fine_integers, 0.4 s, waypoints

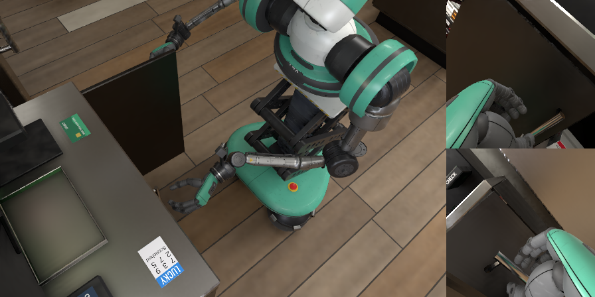R 362 -431 694, 43 88 -20, 90 -44 1, 29, tips 15 24 124, 20 68 125, 5 68 125, -13 68 122, -28 72 109. L 617 19 703, 75 -61 -27, -61 -79 8, 31, tips 15 -24 124, 21 -70 125, 4 -71 125, -12 -71 122, -28 -73 109. Camera 792 403 1654, -36 -38 -85, -78 62 5
36181,-43148,69393,-17148,-10747,-14078,2852,1502,2431,12406,2022,6766,12534,495,6800,12511,-1279,6775,12188,-2772,7225,10940,61707,1948,70263,21033,-6519,15466,3125,1510,-2405,12383,2092,-6996,12515,417,-7062,12504,-1236,-7106,12166,-2757,-7297,10925

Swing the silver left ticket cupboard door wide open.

35351,-44700,69692,-17146,-10748,-14073,3407,1499,2120,12398,2081,7282,12521,427,7199,12524,-1281,7346,12189,-2781,7514,10942,62932,927,70211,21040,-6521,15466,3177,1531,-2343,12365,2089,-7078,12517,418,-7076,12485,-1240,-7147,12170,-2745,-7337,10925
